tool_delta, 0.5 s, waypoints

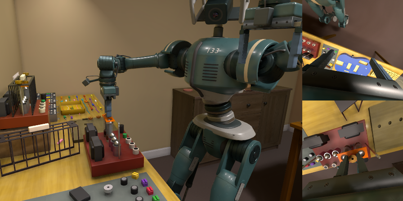R -176 282 864, 0 100 0, -35 0 94, 25. L 273 28 519, 0 100 0, 56 0 -83, 110. Base. Camera 437, 1 25 97, 100 -2 0

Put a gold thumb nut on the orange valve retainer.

R501500501500500627475 L500500500 B500500500
